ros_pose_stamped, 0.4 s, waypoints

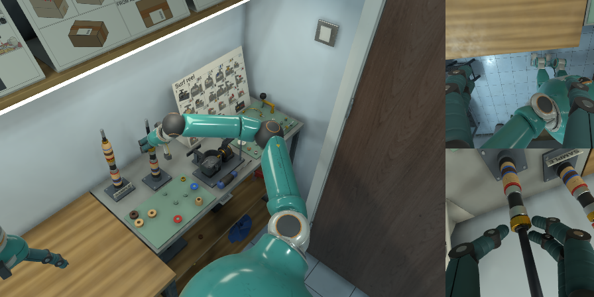R 678 -162 187, 62 7 -78, 10 98 17, 29, tips 0 -24 145, 12 24 147, -12 19 146. L 292 327 396, 0 0 -100, 0 -100 0, 126, tips 0 75 145, 12 -74 147, -12 -74 147. Base. Camera -176 228 1058, 55 -46 -70, -64 -77 1
right_pose: {position: {x: 0.6776, y: -0.1622, z: 0.1871}, orientation: {x: 0.076, y: 0.941, z: 0.062, w: 0.325}}
right_gripper: {position: 0.0288}
right_thumb: {thumb_x: 0.0000, thumb_y: -0.0241, thumb_z: 0.1449}
right_index: {index_x: 0.0115, index_y: 0.0244, index_z: 0.1465}
right_middle: {middle_x: -0.0115, middle_y: 0.0191, middle_z: 0.1456}
left_pose: {position: {x: 0.2924, y: 0.3274, z: 0.3963}, orientation: {x: 1.000, y: 0.000, z: 0.001, w: 0.001}}
left_gripper: {position: 0.1261}
left_thumb: {thumb_x: 0.0000, thumb_y: 0.0751, thumb_z: 0.1454}
left_index: {index_x: 0.0115, index_y: -0.0741, index_z: 0.1465}
left_middle: {middle_x: -0.0115, middle_y: -0.0741, middle_z: 0.1465}
base: {forward: 0.0000, left: 0.0000, turn_left: 0.000}

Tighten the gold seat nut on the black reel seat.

right_pose: {position: {x: 0.6792, y: -0.1605, z: 0.1868}, orientation: {x: -0.233, y: 0.914, z: 0.168, w: 0.286}}
right_gripper: {position: 0.0306}
right_thumb: {thumb_x: 0.0000, thumb_y: -0.0244, thumb_z: 0.1452}
right_index: {index_x: 0.0115, index_y: 0.0241, index_z: 0.1460}
right_middle: {middle_x: -0.0115, middle_y: 0.0235, middle_z: 0.1468}
left_pose: {position: {x: 0.2926, y: 0.3277, z: 0.3961}, orientation: {x: 1.000, y: 0.000, z: 0.000, w: 0.000}}
base: {forward: -0.0001, left: 0.0000, turn_left: 0.000}
